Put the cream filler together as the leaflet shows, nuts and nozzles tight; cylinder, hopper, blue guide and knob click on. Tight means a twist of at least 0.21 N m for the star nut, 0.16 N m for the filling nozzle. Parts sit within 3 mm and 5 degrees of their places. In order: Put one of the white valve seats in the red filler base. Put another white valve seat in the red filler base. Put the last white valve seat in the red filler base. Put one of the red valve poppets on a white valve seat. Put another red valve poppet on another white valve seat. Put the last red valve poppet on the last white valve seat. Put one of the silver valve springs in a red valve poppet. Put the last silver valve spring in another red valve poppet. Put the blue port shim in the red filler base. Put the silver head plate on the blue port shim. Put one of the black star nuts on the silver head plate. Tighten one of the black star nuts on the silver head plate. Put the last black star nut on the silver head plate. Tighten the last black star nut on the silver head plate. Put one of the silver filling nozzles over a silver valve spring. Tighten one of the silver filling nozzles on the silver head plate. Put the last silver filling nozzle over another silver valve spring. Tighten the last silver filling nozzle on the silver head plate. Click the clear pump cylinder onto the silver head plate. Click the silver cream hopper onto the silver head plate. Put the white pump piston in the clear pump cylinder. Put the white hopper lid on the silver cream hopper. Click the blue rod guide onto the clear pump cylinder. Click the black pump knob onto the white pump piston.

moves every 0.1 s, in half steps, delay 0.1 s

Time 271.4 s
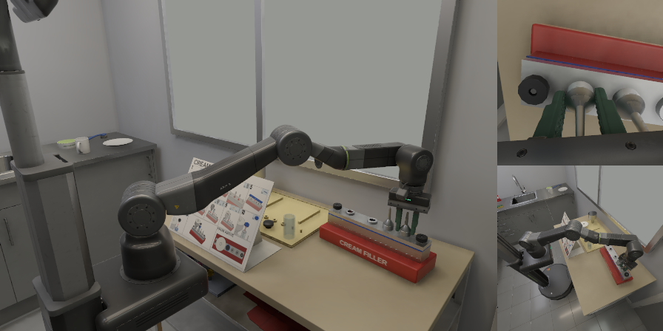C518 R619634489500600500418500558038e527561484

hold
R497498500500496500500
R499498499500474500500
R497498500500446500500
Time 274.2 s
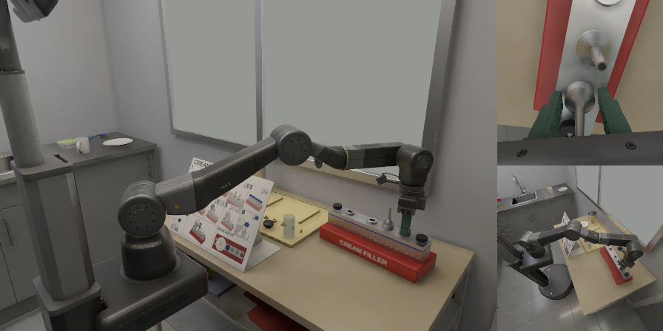C518 R619634489500600500548500588032e527560484

hold
R497498500499506499500
R497498500499528499500
R497498500500554500500
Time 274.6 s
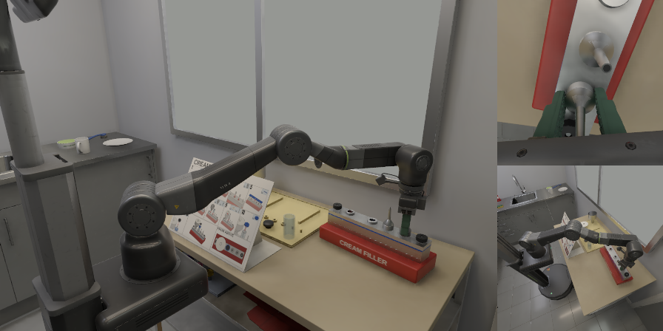C518 R619634489500600500555500584032e527560484

R497498500500584500500
R497498500500606500500
R497498500500616500500
R497498500501618499500
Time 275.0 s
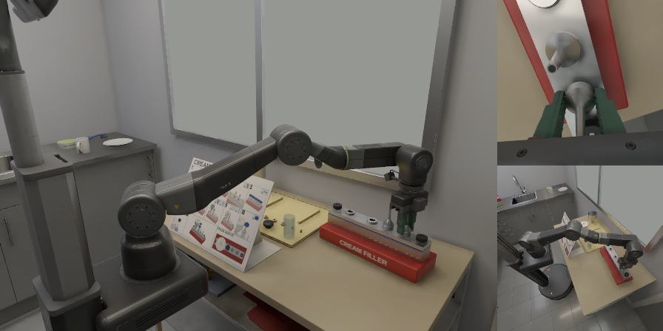C518 R619634489500600500596500527032e527560484

R497498500501620499500
R497498500500620500500
R496498499500618500500
R496498499500618500500
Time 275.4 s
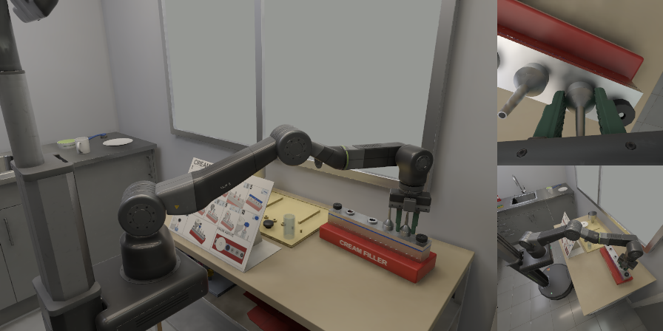C518 R619634489501600500582500443032e527560484

R496498499500620500500
R494498500500620500500
R494498500500618500500
R494498500501618499500
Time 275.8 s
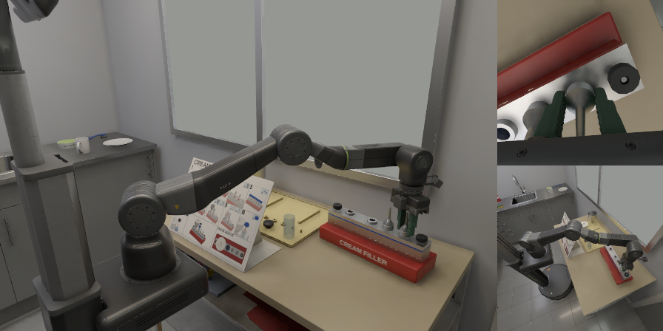C518 R619634489501600500508500400032e527560484

R494498500501618499500
R494498500500618500500
R496498502501618501500
R496498502503620500500
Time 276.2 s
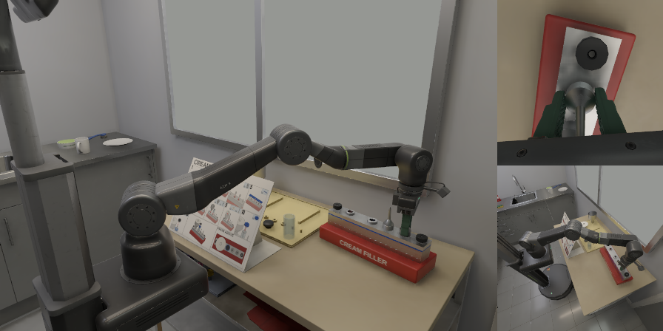C518 R619634489500600499429500430032e527560484

R496498502501620499500
R496498502501618499500
R496498502501618499500
R497498503501612499500
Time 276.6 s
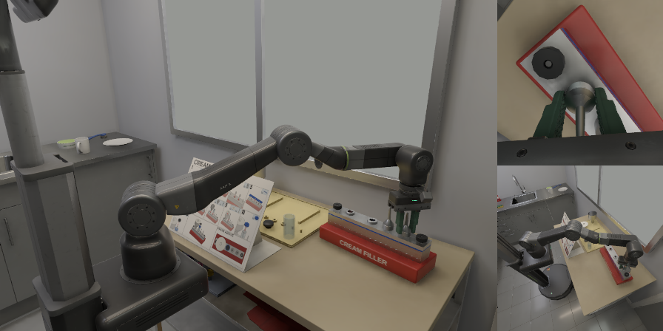C518 R619634489500600499401500510032e527561484

R497498503501592499500
R497498503501566499500
R497498503501534499500
hold
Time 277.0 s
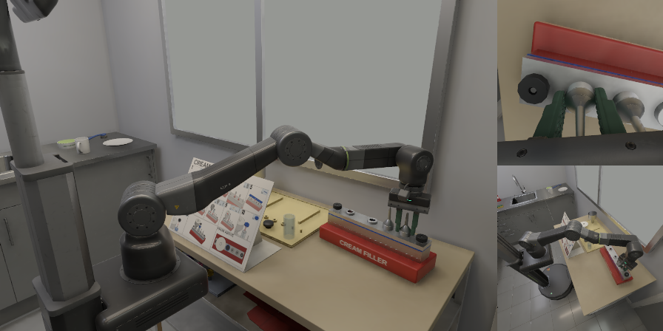C518 R619635489500600500418500557032e527561484

hold
R497498503500500500510
R497498503500500500508
hold
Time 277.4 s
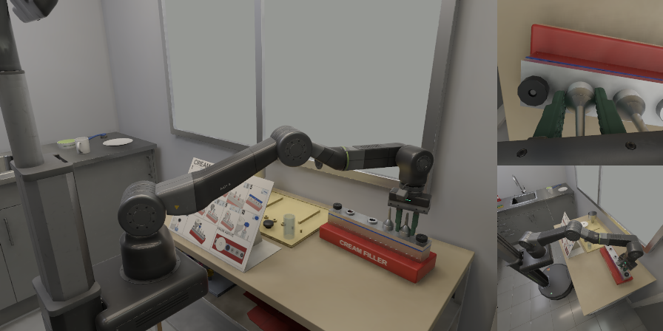C518 R619635489499600499418500558032e527561484

hold
R497498500501494499500
R496498499501472499500
R496498499499446499500
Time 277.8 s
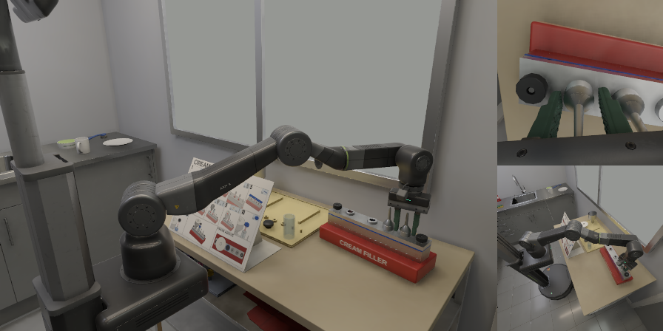C518 R619635489500600500414500550040e527560484

R497498500499416499500
R499496501500394500500
R497496500500384500500
R496498499500382500500
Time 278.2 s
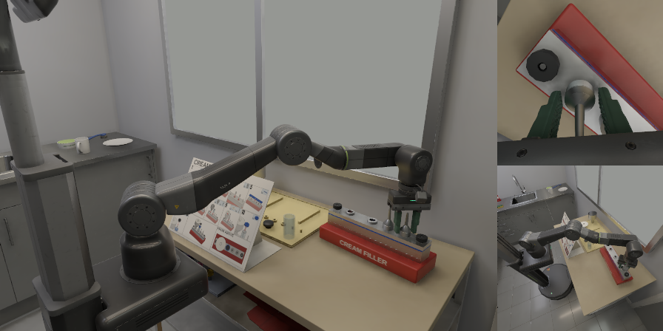C518 R619635489501600500402500481040e527560484

R496498499500380500500
R497498500499380501500
R497498500499382499500
R497498500499382499500
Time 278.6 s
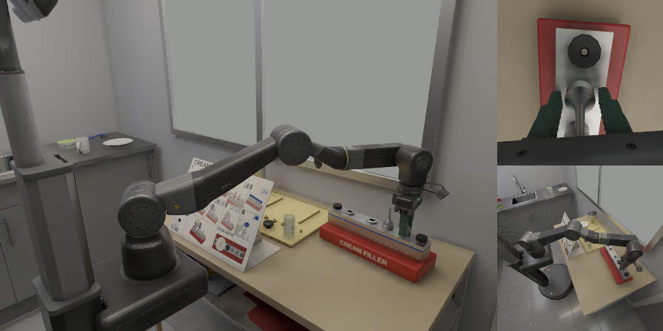C518 R619635489501600500452500412040e527560484

R496496499500382500500
R497498500499382501500
R497498500500382500500
R496496502500382500500
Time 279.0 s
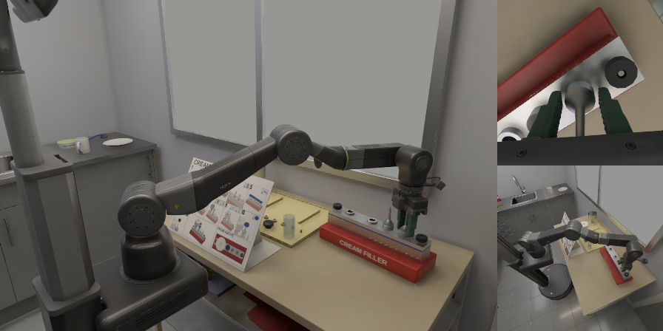C518 R619635489501600500537500407040e527560484

R497496500500382500500
R497498500499380499500
R497498500499380499500
R496496502500382500500
